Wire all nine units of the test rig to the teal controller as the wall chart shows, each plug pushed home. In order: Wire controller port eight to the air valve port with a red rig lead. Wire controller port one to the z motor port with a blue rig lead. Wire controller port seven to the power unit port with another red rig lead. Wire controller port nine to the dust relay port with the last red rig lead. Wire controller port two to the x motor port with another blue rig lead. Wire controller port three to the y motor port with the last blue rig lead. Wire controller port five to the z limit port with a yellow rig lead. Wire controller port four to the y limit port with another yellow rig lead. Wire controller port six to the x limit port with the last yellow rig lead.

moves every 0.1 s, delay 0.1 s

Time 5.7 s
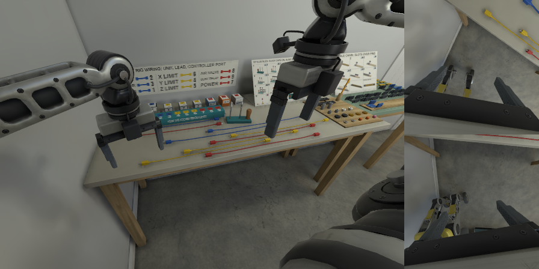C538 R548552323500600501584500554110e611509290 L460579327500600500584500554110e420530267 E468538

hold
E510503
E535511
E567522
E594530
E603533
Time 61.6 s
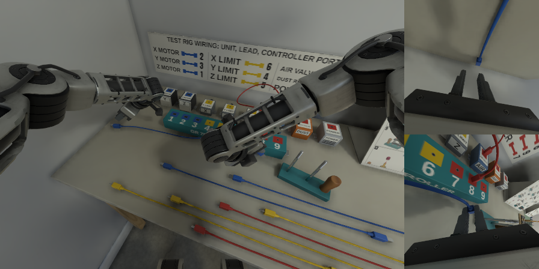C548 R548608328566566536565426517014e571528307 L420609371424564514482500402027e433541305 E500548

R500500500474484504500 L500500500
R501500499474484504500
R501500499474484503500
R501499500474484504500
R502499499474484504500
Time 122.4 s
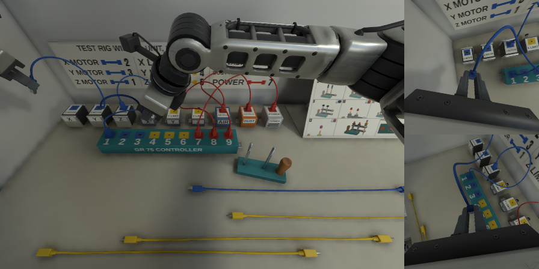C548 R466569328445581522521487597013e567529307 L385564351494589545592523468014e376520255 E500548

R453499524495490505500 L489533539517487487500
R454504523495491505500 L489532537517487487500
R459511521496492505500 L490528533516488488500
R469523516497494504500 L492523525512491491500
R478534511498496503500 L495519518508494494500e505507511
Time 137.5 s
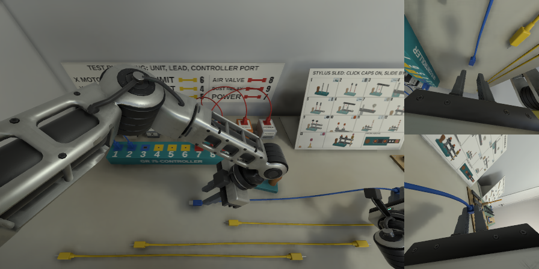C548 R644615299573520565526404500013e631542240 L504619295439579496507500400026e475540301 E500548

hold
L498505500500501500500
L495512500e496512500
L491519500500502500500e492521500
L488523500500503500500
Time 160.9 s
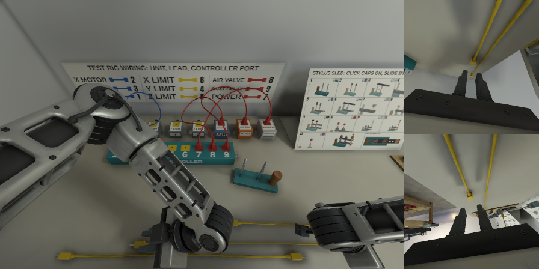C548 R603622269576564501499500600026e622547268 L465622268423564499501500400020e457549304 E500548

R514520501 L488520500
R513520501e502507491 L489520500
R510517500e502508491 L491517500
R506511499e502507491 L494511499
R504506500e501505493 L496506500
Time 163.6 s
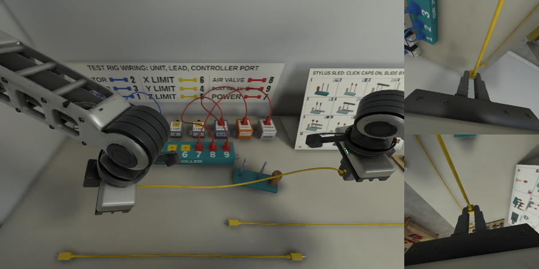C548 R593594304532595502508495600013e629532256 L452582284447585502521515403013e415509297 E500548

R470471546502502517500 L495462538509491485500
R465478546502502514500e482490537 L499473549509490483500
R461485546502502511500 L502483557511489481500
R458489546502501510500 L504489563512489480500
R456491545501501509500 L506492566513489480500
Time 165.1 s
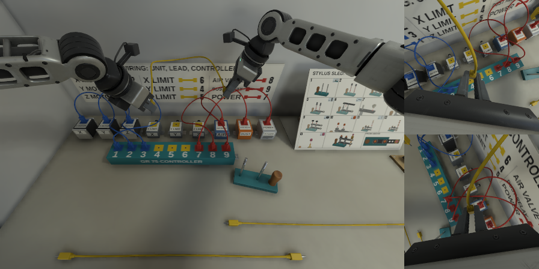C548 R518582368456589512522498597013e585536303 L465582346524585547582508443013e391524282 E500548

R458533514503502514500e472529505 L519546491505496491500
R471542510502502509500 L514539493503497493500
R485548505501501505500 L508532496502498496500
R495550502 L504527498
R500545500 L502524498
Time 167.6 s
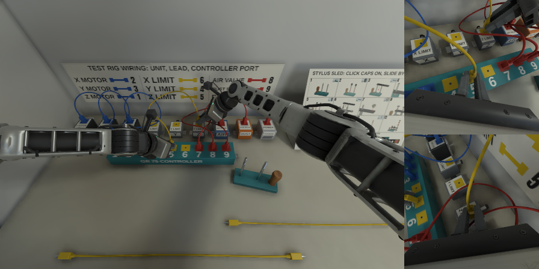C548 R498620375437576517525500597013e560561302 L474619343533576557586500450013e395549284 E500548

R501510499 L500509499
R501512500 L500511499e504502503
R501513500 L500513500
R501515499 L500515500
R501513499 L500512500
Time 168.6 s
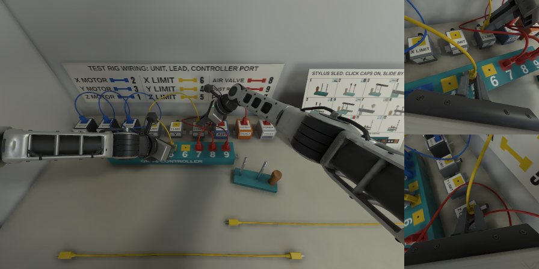C548 R498622375437576517525499597013e559561302 L474621343533575557586501449013e396550285 E500548

R501502500
L501502500499500500500
R500500500
hold
hold
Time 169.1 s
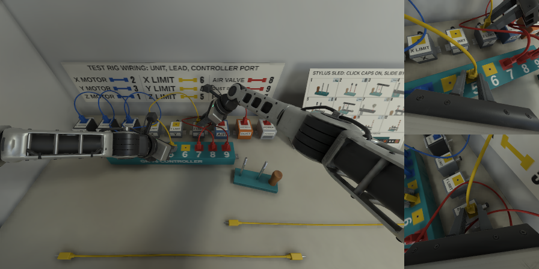C548 R498622375438577517525500597026e560561302 L473621342533576556586500450026e396549284 E500548

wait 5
R504496499 L499497497
R508489498e518494501 L497490493
R512478496e529489501 L494478487
R513467493e535485501 L493468482
R511455490e536480500 L494458477
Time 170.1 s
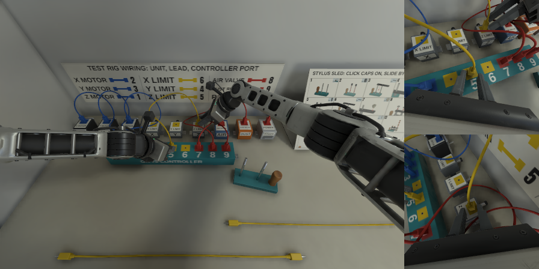C548 R501618374438577517526499597026e567559302 L472617339533576556586500450026e393547282 E500548

R508446488e533475500 L495452474499500501500
R506445483499499498500e529471499 L493454475497502504500
R507451476499499495500 L490461479495504508500
R512465467498498490500 L483473487491506513500
R518481457497497484500 L477484492487509518500
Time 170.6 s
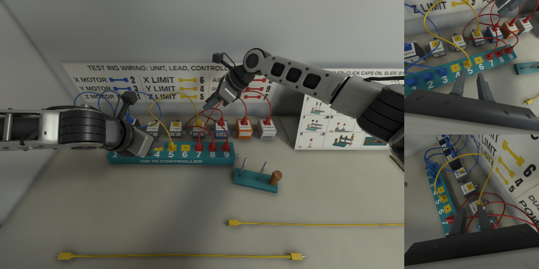C548 R506591365441579517525499597026e585545301 L468594326530580552585503447026e385534275 E500548

R524496447497496478500 L473491493485511521500
R529505441496496474500e517474493 L471495491484511522500
R532508438496496472500 L469498485483512523500
R533506437495496471500 L468499478483512524500e509485509
R533504437495496470500 L468500471483512524500e509485508
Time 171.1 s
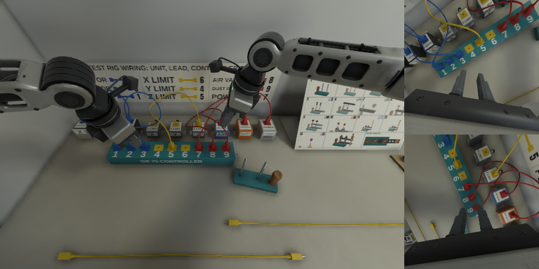C548 R520587337477597510519495598026e596532297 L454588320503597525569516429026e387523277 E500548

R533502437496496470500 L468500467483512524500
R533503438495496471500 L468503464484511524500
R532505439495496472500 L469507461484511523500
R530513442496496473500e475493512 L471515458485511522500
R528521445496496474500e466494516 L473523455486510521500
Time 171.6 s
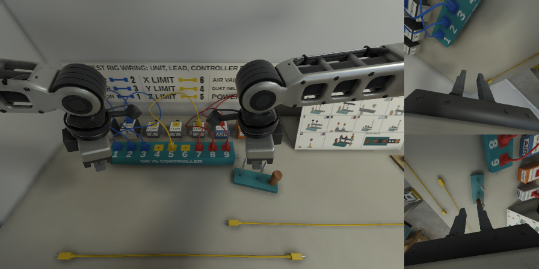C548 R538589303529596503509494599026e593524299 L437590302464593499544516412026e391519280 E500548

R527529448496497475500e459512517 L474530452487509519500
R525535451496497477500e458531516 L476534451487508518500
R522535456496497480500 L479533454488508516500
R518530462497498483500 L482528460490507514500
R513523471498499487500 L487521470493505510500
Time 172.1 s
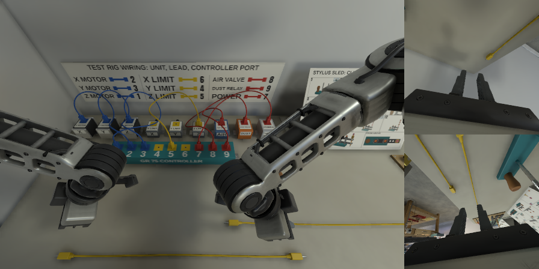C548 R552604276566575501501497600026e573533306 L423605277433573487524505403026e397530288 E500548

R509515482499499491500 L492513481496503506500
R504507491 L496506491498501503500
L499502497499500501500
hold
R500500500499500500500
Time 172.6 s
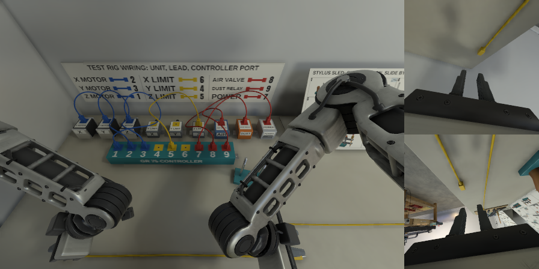C548 R556612267576565501499499600026e564544306 L419612267424564486518500402026e401539292 E500548

hold
hold
B499500500
B494500500
B487500500
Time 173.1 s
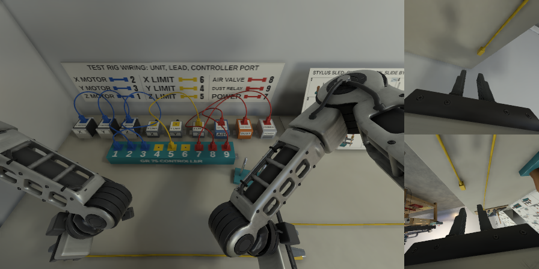C548 R556612267576564501499500600026e565544306 L419612267425564486518500402026e401539292 E500548

B485500500
hold
hold
R500501502
hold
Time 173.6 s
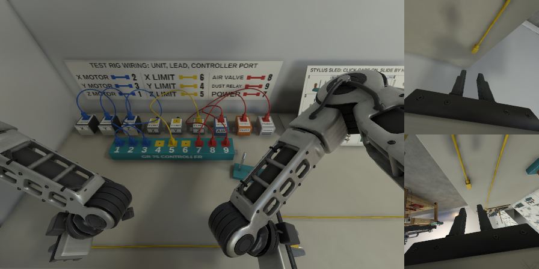C548 R556612267576564501499500600026e565544306 L419612267425564486518500402026e401539291 E500548

hold
hold
hold
R500503500 L500503500
R500510500e500509500 L500510500e500509500
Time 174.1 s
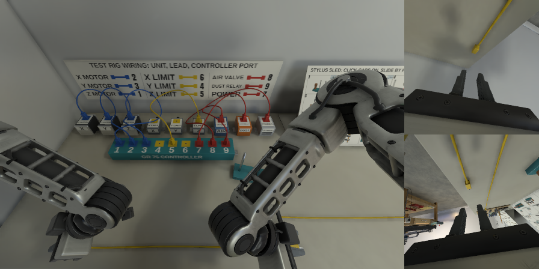C548 R556612267576564501499500600026e565544306 L419612267425564486518500402026e401539292 E500548

R500517500e500517500 L500517500e500517500
R500519500e500520500 L500519500e500520500
R500515500e500517500 L500516500e499517500
R500509500 L500509500e499511499
Le499502500
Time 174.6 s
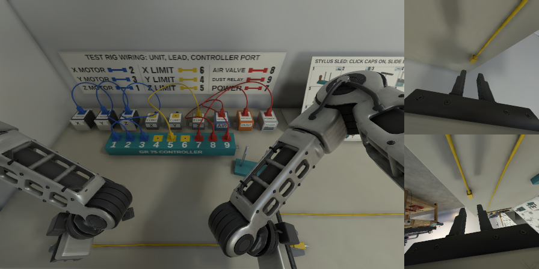C548 R556612267576564501499500600026e565544306 L419612267425564486518500402026e401538292 E500548

R500500500
hold
hold
R503505500 L497505500500500500504
R506510500 L495510499
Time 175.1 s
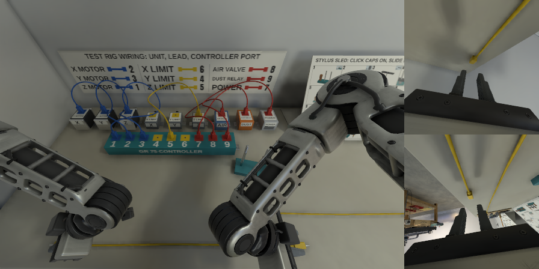C548 R556612267576564501499500600026e565544306 L419612267425564486518500402026e401539292 E500548

R510516500 L491516499
R513520500 L489521498500501500500
R513520500500501500500 L489521498
R510517500 L491517499
R507512500 L494511499
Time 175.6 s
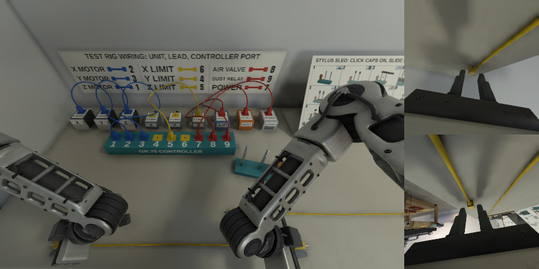C548 R562621267577564500500500600026e568548305 L414621266424564486518500402030e400543290 E500548

R504507500 L497506499
R502503500 L499503499
hold
R501502500500500500474 L500501500500500500470
hold
hold
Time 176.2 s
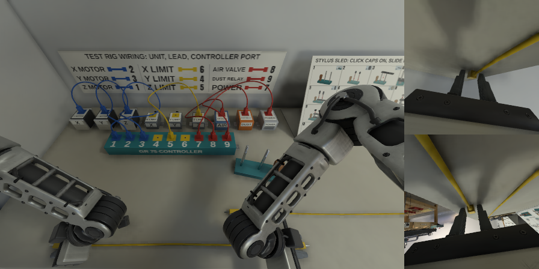C548 R563623267577564500500500600013e569550305 L413624266424564486518500402014e400544289 E500548

hold
hold
hold
R500496500 L501495500
R498489501500500501500 L502488501
R493477506501502503500 L503476504503498498500
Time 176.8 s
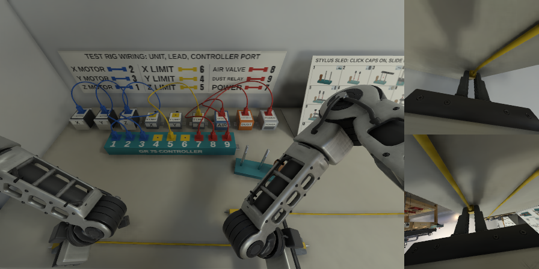C548 R563623267577564500500500600013e569550305 L413623266424564486518500402013e399544289 E500548

R488467513503504506500 L504467509506495497500
R484461524506506510500 L502461517510491494500
R481458533509508514500 L500457523513488493500
R478456539511510517500 L499455527516485491500
R476455543512511519500 L498454530518484490500e473472456
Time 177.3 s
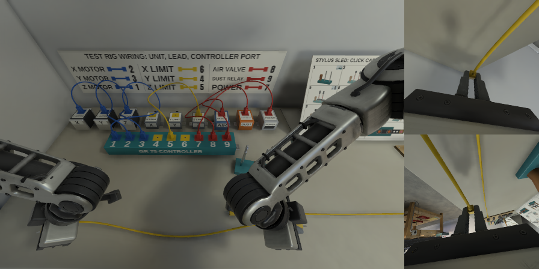C548 R556605277566576500509492599013e578532305 L414605273432572487530512405013e389529280 E500548

R476455545512512520500 L497454532519484490500e478479457
R476455546512512521500 L497455533519484490500e482488461
R475456547512512520500 L496456533518484490500e486493467
R475459548512511520500 L496458534518483490500
R474467552511511519500 L496466537517484490500
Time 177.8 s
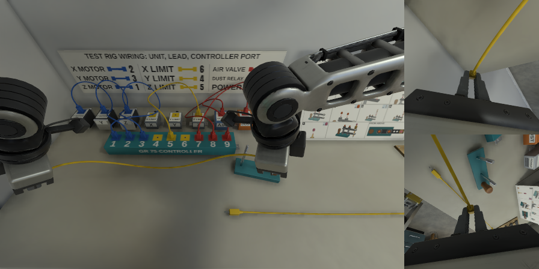C548 R542578303531595509539479590013e596512294 L412578292452588499563533430013e377519256 E500548

R473476555511511518500e501496498 L496476540517485491500
R472486559510510517500e494500504 L495487543516486491500
R471494563510509517500e489507509 L495494545516487491500
R471499565510509516500e485511512 L495498546515488492500
R471501565510509516500e482513513 L494500547515488492500
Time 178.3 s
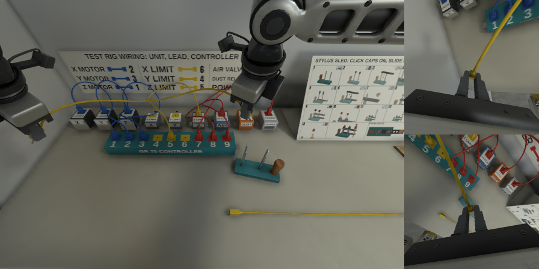C548 R528569331504597522560480577013e594512296 L410569312465593513583537459013e377518255 E500548

R470501565510509516500e480514513 L494501547515487492500
R470500564511509516500e476515514 L495501546515487492500
R468501560510509515500e473514513 L496500543515488492500
R464504554509508515500 L498499539514489492500
R456508540509507513500 L502500529513490493500
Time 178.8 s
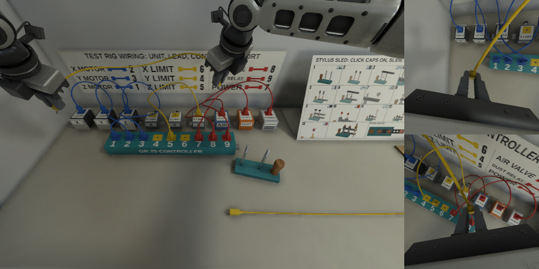C548 R512568366482590540577488562013e581519303 L407568337474591531595530490013e379517261 E500548

R449513527508506511500 L506501520511492494500
R442518514506505509500 L510500510509493495500
R441524504505505508500e455514505 L512499504507494496500
R449533500504504507500 L511499501506495497500
R462541499503502505500 L509500500504497498500
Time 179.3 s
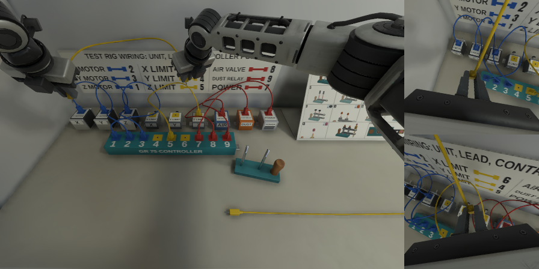C548 R485575379470579553585497552013e559528308 L411568346478587544597520510013e380518264 E500548

R477550498502501503500 L505500500502498499500
R489554498 L502500500
R496548498
R498538498
R500525499 L500500500
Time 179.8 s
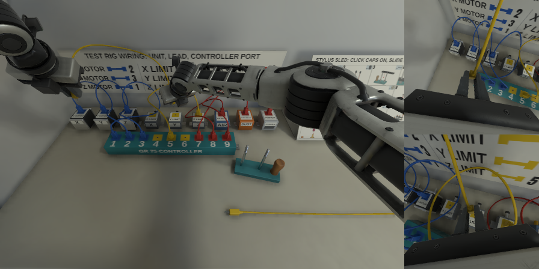C548 R474600379468576556587500550013e548543306 L413568346478585547597518514013e380518264 E500548

R500514499e497504498
R500506499
hold
hold
hold
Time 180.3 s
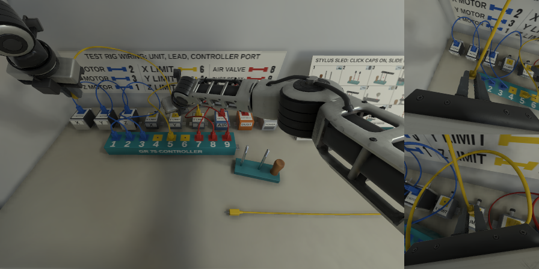C548 R474607379468576556587500550013e546546305 L413568346478585547597518514013e380518264 E500548

R500501500
R502503501
R502505501
R501506501500501499500
R500505500
R500505500500500500500
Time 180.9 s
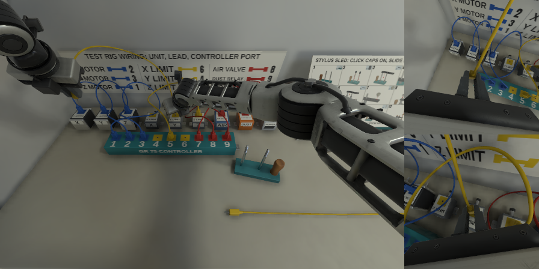C548 R474609380468576556587500550013e545547305 L413568346478585547597518514013e380518264 E500548

R500506500
R500507499
R500508499
R500509500
R500509500
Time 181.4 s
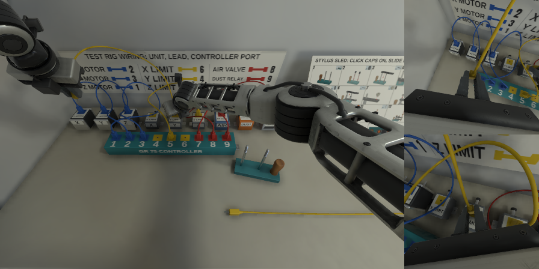C548 R474611380468576557587499550013e545549305 L413568346478585547597518514013e380518265 E500548

R500511500
R500512499
R500514500
R500512500
hold
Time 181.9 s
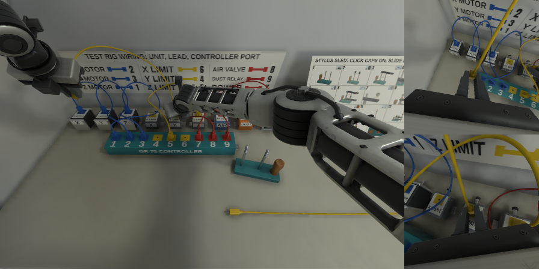C548 R474613380468576557587499550013e544550305 L413568347478585547597518514013e380518265 E500548

hold
R500507499
R500503499498500499513
R500502499
hold
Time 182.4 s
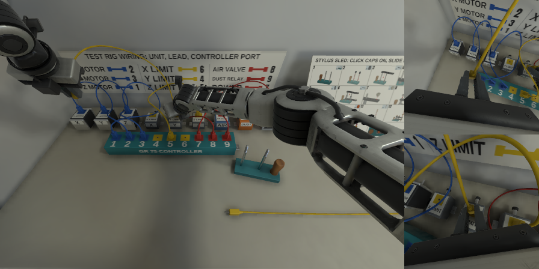C548 R474613379469577556587499550026e544550304 L413568346478585547597518514013e380518264 E500548

hold
hold
hold
R501495497
R503488494
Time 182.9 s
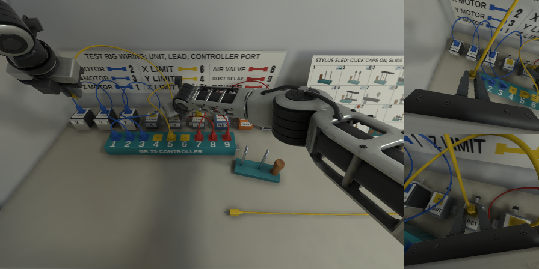C548 R474613379469577556587500550026e544550304 L413568346478585547597518514013e380518264 E500548

R506478490
R507468486e525476507
R506457484e524469506 Le500497499
R503449484e519468504
R497448487e510470502
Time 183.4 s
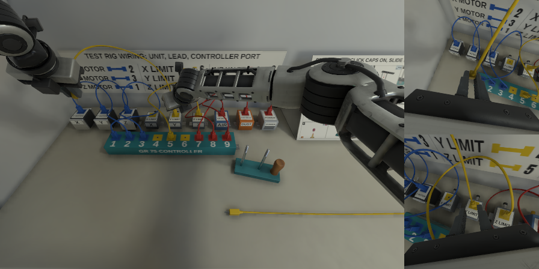C548 R477596372469576556587499549026e555540307 L413568346478585547597518514013e380518264 E500548

R492454490e502475501 Le500501500
R490467494e495482500
R491480497
R495491499
R498497500
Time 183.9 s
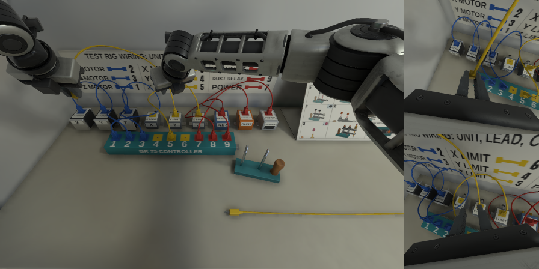C548 R473578369469577556587500549026e556528308 L413568346478585547597518514013e380517264 E500548

hold
R500500500
B500500499
B499500491
B496500475
R501500500 L501500501 B493500458
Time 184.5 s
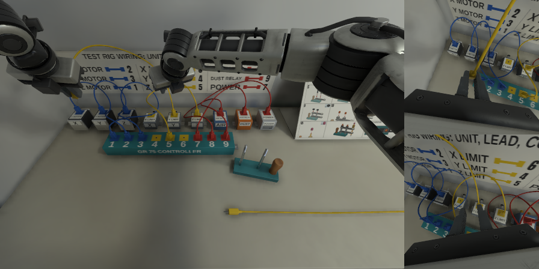C548 R473577368469577556587499549026e555528308 L413568346478585547597518514013e380517263 E500548

R502500500 B491500445
R502500500 L502500500 B490501437
B490501435
B490501438
B491500445
